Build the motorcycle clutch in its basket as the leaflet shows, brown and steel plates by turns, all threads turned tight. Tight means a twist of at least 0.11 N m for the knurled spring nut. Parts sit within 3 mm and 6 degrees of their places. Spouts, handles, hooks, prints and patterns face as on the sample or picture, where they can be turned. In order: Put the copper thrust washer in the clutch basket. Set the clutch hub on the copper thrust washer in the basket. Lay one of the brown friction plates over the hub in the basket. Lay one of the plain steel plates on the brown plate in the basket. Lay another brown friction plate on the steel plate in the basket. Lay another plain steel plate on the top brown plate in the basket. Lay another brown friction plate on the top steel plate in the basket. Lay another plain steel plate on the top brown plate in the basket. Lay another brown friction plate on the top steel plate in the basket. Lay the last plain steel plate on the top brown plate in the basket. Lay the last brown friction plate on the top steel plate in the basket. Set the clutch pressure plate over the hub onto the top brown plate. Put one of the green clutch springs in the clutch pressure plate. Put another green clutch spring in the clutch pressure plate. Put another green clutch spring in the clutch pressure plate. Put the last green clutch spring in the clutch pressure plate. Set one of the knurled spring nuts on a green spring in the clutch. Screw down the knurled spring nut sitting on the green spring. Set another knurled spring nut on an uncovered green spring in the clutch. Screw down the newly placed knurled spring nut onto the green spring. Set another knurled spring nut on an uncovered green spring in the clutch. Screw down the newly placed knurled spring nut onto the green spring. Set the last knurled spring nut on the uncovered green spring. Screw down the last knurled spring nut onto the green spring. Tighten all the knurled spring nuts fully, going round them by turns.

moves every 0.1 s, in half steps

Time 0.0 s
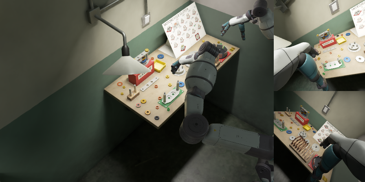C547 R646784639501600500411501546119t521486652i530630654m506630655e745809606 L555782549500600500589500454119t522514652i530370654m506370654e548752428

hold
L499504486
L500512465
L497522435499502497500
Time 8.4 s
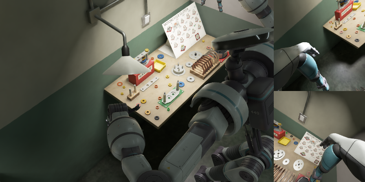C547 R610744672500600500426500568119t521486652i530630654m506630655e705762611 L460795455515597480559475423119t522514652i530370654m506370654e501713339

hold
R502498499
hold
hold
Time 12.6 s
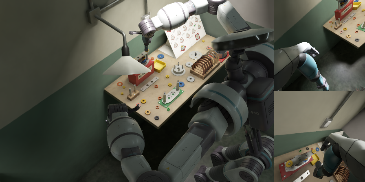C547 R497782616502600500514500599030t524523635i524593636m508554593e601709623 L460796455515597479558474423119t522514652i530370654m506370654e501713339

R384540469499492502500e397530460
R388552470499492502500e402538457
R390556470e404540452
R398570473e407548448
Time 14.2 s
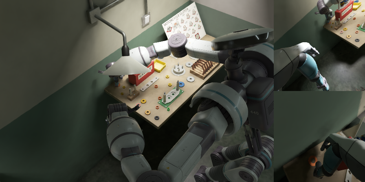C547 R446847603501600500527500596030t524523635i524593636m508554593e547755583 L459795455515597480559475423119t522514652i530370654m506370654e501713339

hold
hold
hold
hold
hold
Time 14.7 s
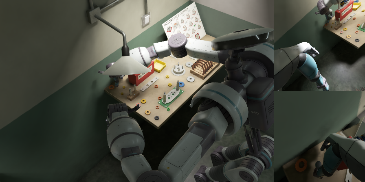C547 R447848603501600500528499596030t524523635i524593636m508554593e547755583 L460795455515597480559475423119t522514652i530370654m506370654e501713339

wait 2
R488504492501504504500e495514488
R473506484502510509500e489530472
R465508477503512511500e482536462
R465508477505512512500e481536457
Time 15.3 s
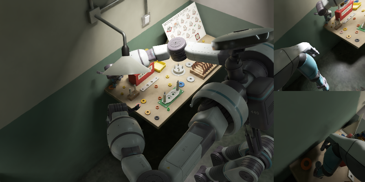C547 R442849601496600501533500594030t524523635i524593636m508554593e545760578 L460795455515597480559475423119t522514652i530370654m506370654e501713339

R464508475507512512500e479534450
R465508477507512512500e478530448
R471508479505512512500
R473506484504510509500
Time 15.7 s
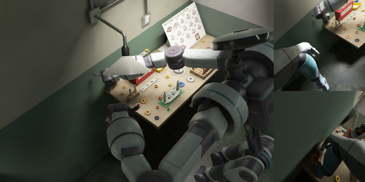C547 R434850596488599506542500591030t524523635i524593636m508554593e541766568 L460795455515597480559475423119t522514652i530370654m506370654e501713339

R484504489
hold
hold
hold
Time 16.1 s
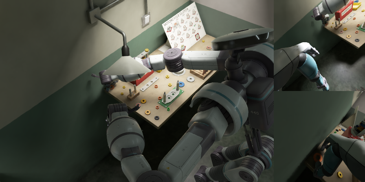C547 R432851595486599507544500590030t524523635i524593636m508554593e539767564 L460795455515597480559475423119t522514652i530370654m506370654e501713339

hold
hold
hold
hold
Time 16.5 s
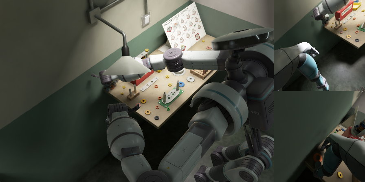C547 R432851595486599507544500590030t524523635i524593636m508554593e539767564 L460795455515597480559475423119t522514652i530370654m506370654e501713339

hold
R498508501502502501500
R498516501
R498520499
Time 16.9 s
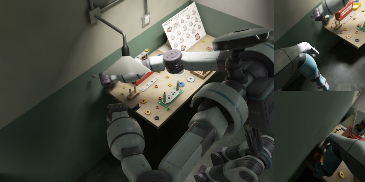C547 R432853595486599508544499590030t524523635i524593636m508554593e538768562 L460795455515597480559475423119t522514652i530370654m506370654e501713339

R498516501
hold
hold
hold
hold
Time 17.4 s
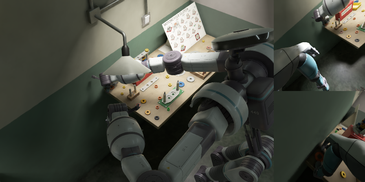C547 R432854595486599508544500590030t524523635i524593636m508554593e538769560 L460795455515597480559475423119t522514652i530370654m506370654e501713339

Rt500502499i500498499
Rt501505499i501495499
hold
hold
Rt500502500i501495500
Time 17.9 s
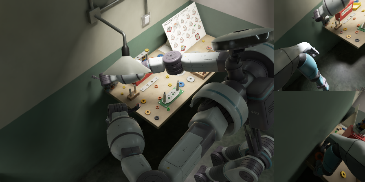C547 R432854595486599508544499590023t524528634i525588635m508554593e538769560 L460795455515597480559475423119t522514652i530370654m506370654e501713339

Rt500504500i501495500
Ri500495500
Rt500503500i500495500
Rt500499499i500498499
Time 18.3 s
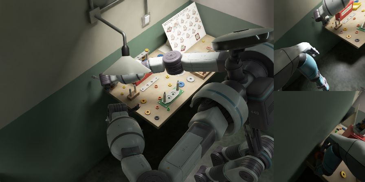C547 R432854595486599508544499590020t524529634i525584636m508554593e538769560 L460795455515597480559475423119t522514652i530370654m506370654e501712339

Rt500502498i501496498m500500497
Rm500499496
Rt501505498i501495498
Rm500500496
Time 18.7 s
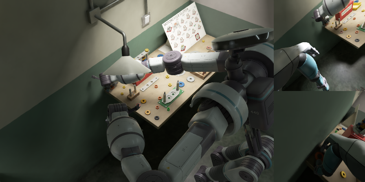C547 R432854595486599508544499590019t525530634i526585636m508554589e538769560 L460795455515597480559475423119t522514652i530370654m506370654e501713339

Rt500504499m500500496
Rm500500496
Rm500500496
R500494500
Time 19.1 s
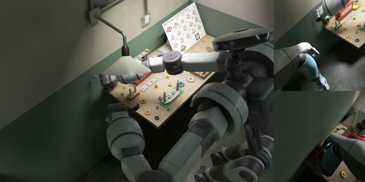C547 R432854595486599508544499590019t525530634i526584636m508554584e538769560 L460795455515597480559475423119t522514652i530370654m506370654e501713339

R502488501m500500496
R504484499
R506484500m500501497
R510482501
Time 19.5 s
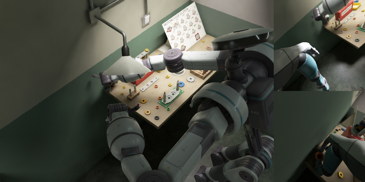C547 R433851595485599508544499590020t525530634i526584636m508555580e539768564 L460795455515597480559475423119t522514652i530370654m506370654e501712339

R514482502
R515484500m500501499
R516486501
hold
